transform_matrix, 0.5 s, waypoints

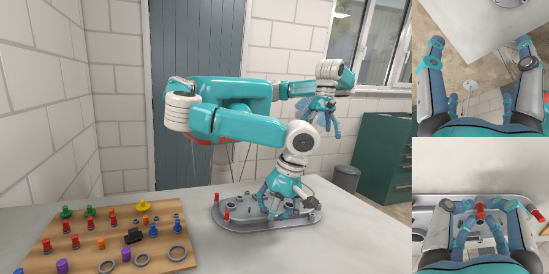R 526 -209 930, -14 -6 -99, -86 -48 15, 28, tips 0 -20 122, 21 0 122, 0 21 123, -20 0 122. L 413 122 1092, 0 0 -100, 0 -100 0, 126, tips 0 73 123, 73 0 123, 0 -73 123, -73 0 123. Base. Camera 812 -593 1253, -83 49 -27, 50 86 4
right matrix: 0.488 -0.861 -0.143 0.526 -0.873 -0.485 -0.057 -0.209 -0.020 0.152 -0.988 0.930; gripper: 0.028; thumb: 0.000 -0.020 0.122; index: 0.021 0.000 0.122; middle: 0.000 0.021 0.123; ring: -0.020 0.000 0.122
left matrix: 1.000 -0.001 0.000 0.413 -0.001 -1.000 0.000 0.122 0.000 0.000 -1.000 1.092; gripper: 0.126; thumb: 0.000 0.073 0.123; index: 0.073 0.000 0.123; middle: 0.000 -0.073 0.123; ring: -0.073 0.000 0.123
base: 0.000 0.000 0.000

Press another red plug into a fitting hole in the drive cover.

right matrix: 0.488 -0.863 -0.133 0.510 -0.873 -0.485 -0.052 -0.239 -0.019 0.141 -0.990 0.969; gripper: 0.021; thumb: 0.000 -0.016 0.121; index: 0.015 0.000 0.120; middle: 0.000 0.014 0.120; ring: -0.014 0.000 0.120
left matrix: 1.000 -0.001 0.001 0.413 -0.001 -1.000 0.000 0.122 0.001 0.000 -1.000 1.093
base: 0.000 0.000 -0.001
